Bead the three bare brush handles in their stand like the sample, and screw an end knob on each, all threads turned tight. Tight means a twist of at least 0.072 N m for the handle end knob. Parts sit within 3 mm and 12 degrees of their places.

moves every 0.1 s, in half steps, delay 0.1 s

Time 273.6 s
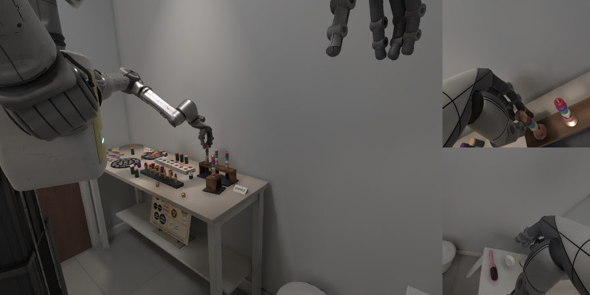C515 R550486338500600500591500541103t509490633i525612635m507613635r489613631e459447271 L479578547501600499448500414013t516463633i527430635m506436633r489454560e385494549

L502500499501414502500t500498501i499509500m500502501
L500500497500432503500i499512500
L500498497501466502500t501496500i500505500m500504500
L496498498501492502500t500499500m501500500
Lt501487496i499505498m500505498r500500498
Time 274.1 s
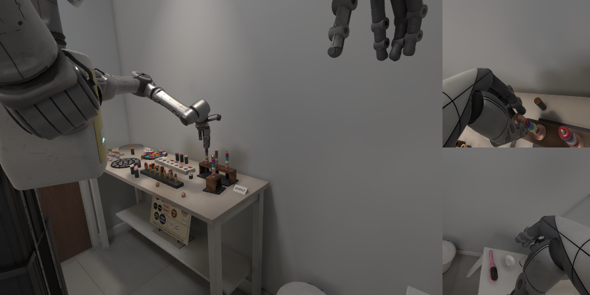C515 R550487338499600500591500541103t509490633i525612635m507613635r489613631e459446271 L480578547501600499504499400013t516464634i526436636m506435635r489457571e399498548

Lt502477491i498511495m500510495r500500497
Lt503473488i497513494m499513493
L500498500500520500500t502475489r500500497
L497498500500554500500t503472488i497515495m499514494r500500497
L494498499500578500500t503470486i497517493m499515493r500500497e432478507
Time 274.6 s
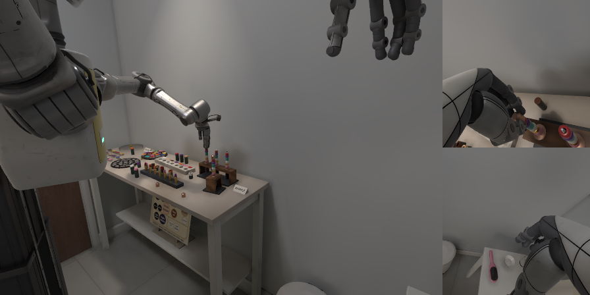C515 R550487338500600500591500541103t509490633i525612635m507613635r489613631e459446270 L480578547500600500498500400007t517460633i525437635m506436634r489457568e399498548

L492498499499588498500t503469485i497518493m499515493r500499497
L494498499499572498500t501484494i499510497m500507497r500500499
Lt500501500i500501500m501499500r500500502
L497498500499510498500i500500499m502498500
Lt500501500i499501499m501498500
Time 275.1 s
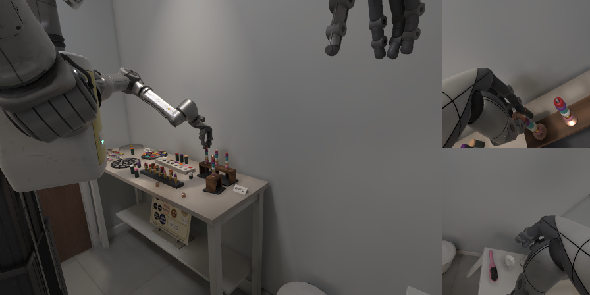C515 R549486338500600500591500541103t509490633i525612635m507613635r489613631e459447271 L479578547500600500443500418008t517460633i526434636m505437634r489456565e384493549

Lt500500499i500501499m501498500
Li500500499m500499500
Lt499504500i500496500m500495500
Lt498509501i500492500m500491501r500500502
Lt498509501r500500503
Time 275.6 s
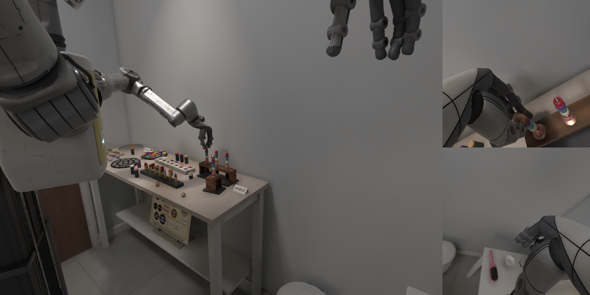C515 R550486338500600500591500541103t509490633i525612635m507613635r489613631e459447271 L479578547500600499443500418014t516464633i525433635m506433634r489456567e384493549

Li500497500m501497500r500500503
Lt500502500m501500500r500500502
hold
Lr500500501
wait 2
L498468497502502499500
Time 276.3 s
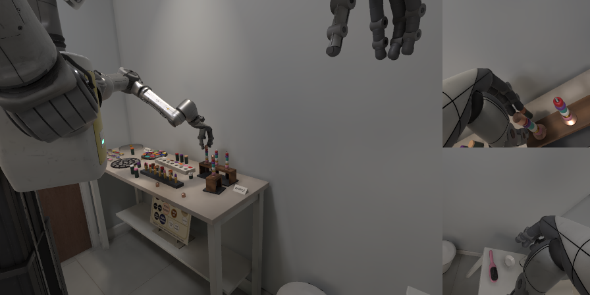C515 R550487338500600500591500541103t509490633i525612635m507613635r489613631e459447271 L479578547500600499443500418029t515472634i525427635m507427635r489456571e384493549

L494442489502508499500e489464496
L482452461500520500500e475466497
L469482433500532500500
L464514420500536500500
L465530418498538501500
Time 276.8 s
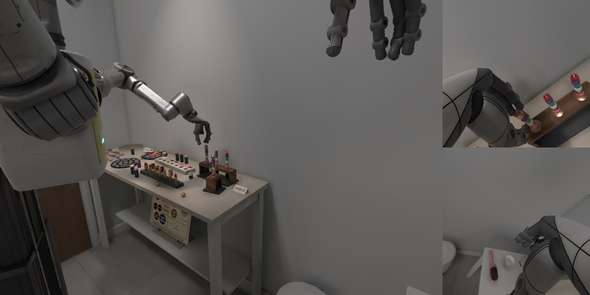C515 R550487338500600500591500541103t509490633i525612635m507613635r489613631e459447271 L475570538501600500430501429029t515472634i525427635m507427635r489456571e378488548

L467542420498538501500
L466546423498538501500
L466548423500538500500
L466548423500540500500
L467552424497538500500
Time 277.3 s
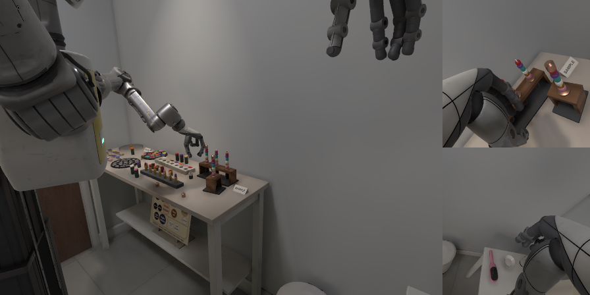C515 R550487338500600500591500541103t509490633i525612635m507613635r489613631e459447271 L466582517500600501409501458029t515472634i525427635m507427635r489456571e374493548

L468554429497538500500e504534502
L469556430498538501500e510538500
L471558432500538500500e511542502
L471562432499538498500
L471564436497534500500
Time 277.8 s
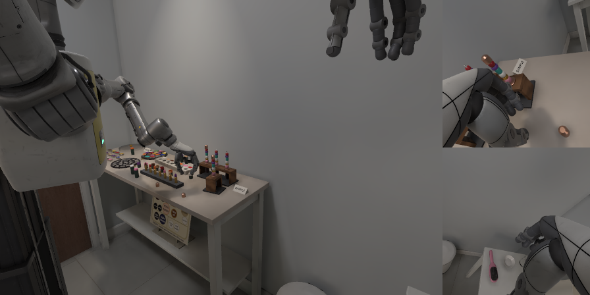C515 R550487338500600500591500541103t509490633i525612635m507613635r489613631e459447271 L458597498500600501400500492029t515472634i525427635m507427635r489456571e375504549

L477562450498522501500
L483558465
L490536480
hold
hold
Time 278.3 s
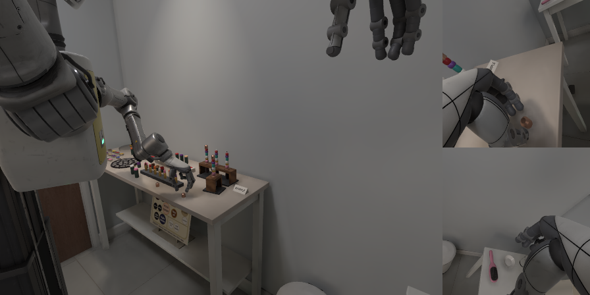C515 R550487338500600500591500541103t509490633i525612635m507613635r489613631e459447271 L454610488500600500400500505029t515472634i525427635m507427635r489456571e378517548

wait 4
L500500500
hold
L498498501
L498498501
L498500501
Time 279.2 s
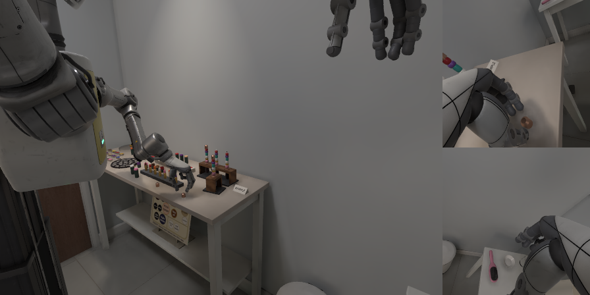C515 R550487338500600500591500541103t509490633i525612635m507613635r489613631e459447271 L454610488500600500400500505029t515472634i525427635m507427635r489456571e378517548

L500512500
L502524499t500499500i500501500m500501500
L502530499i501500500
L502526499t500495499i500502499m500502499r500500498
L502514499t500498500i500502500m500502500r501500500
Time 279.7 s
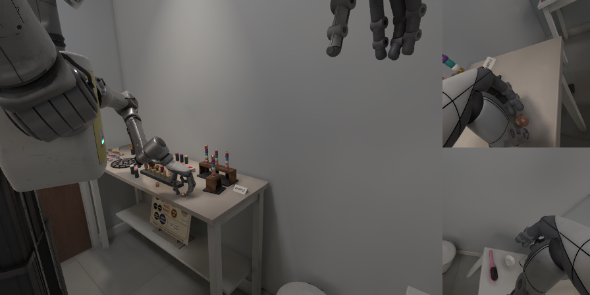C515 R550487338500600500591500541103t509490633i525612635m507613635r489613631e459447271 L455616488500600500400500505028t515471634i526427635m507428635r489456571e379521547

L499504498i500501500m500501500
Lt500497500i500501500m500502500r500500498
Lt500500501i500501500m500502500r500500501
Lt500497500i500503500m500504500
Lt500497501m500504501r500500502
Lt501496500i500504500m500504500
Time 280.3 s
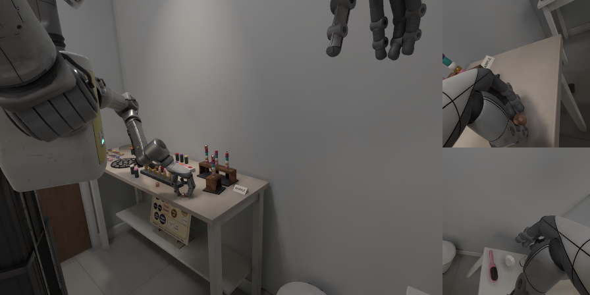C515 R550487338500600500591500541103t509490633i525612635m507613635r489613631e459447271 L455617488500600500400500505020t516467634i526431635m507432635r490457571e379523547

Lt501496500i500504500m500505500
Lt501495500m500505500
Lt500498500i500504500m500505500
Lt500501500m500499500
Lt501495499i500501500m500502499
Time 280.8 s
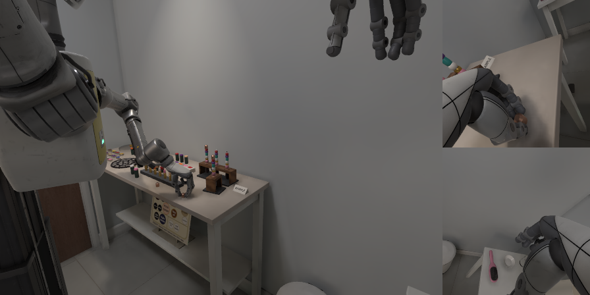C515 R550487338500600500591500541103t509490633i525612635m507613635r489613631e459447271 L455617488500600500400500505012t516465635i526435635m507437636r489456572e379522547

Lt501491497m499503498r500500497
Lt501492498i500499500
Li499502499r500500497
Lt500496499m500504499r500500497
Lt500496499
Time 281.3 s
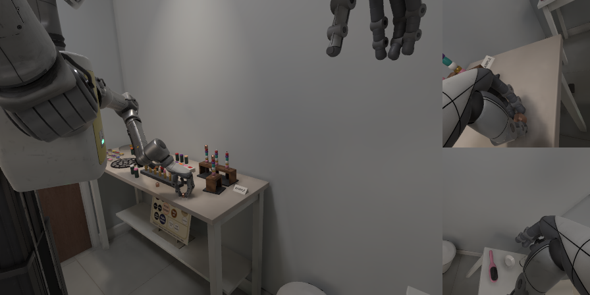C515 R550487338500600500591500541103t509490633i525612635m507613635r489613631e459447271 L455617488500600500400500505011t516463634i526435635m506437635r489456568e379523547

hold
Lt500495499r500499499
L497486500e505484504
L498474501500498500500
L504470505500488500500
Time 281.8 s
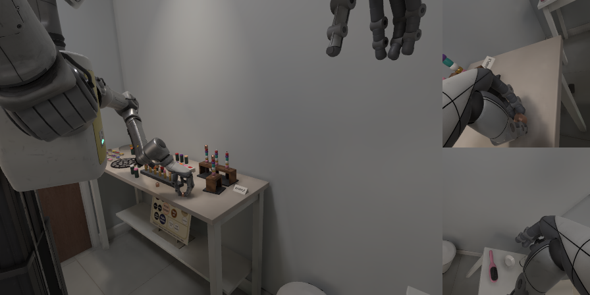C515 R550486338500600500591500541103t509490633i525612635m507613635r489613631e459447271 L455615488500600500400500505011t516463635i525435635m507437636r489456566e379521547

L506472508500476500500
L510470513500468500500
L512470519500464500500
L514470522500462500500t500494498r500500499
L517472522502462499500t500494498i500503499
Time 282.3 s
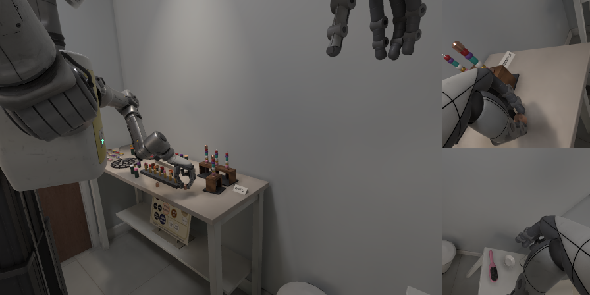C515 R550487338500600500591500541103t509490633i525612635m507613635r489613631e459447271 L458608492500600499402500479011t516463635i525435635m507437636r489455566e380519547

L517472522502462499500t500494498e523502500
L517472522500462500500t500494498r500499499
L517474522500462500500t500494498
L517476522501462502500t500494498
L518474524503462500500t499494498
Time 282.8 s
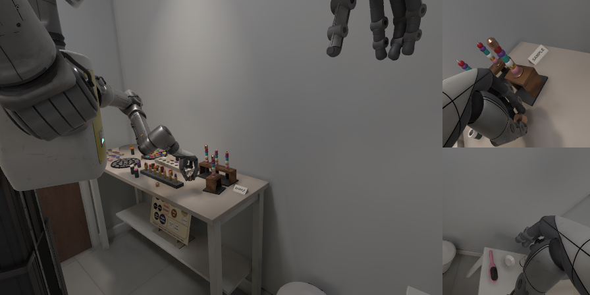C515 R550487338500600500591500541103t509490633i525612635m507613635r489613631e459447271 L463601498500600499416500446011t516463634i526435635m507437636r489455564e384520547

L519474525502462499500t499494499
L519476525502462499500t499494499e536500498
L519476525501462502500t499494499
L519476525501462502500t499494498
L519476525500462500500t499494498
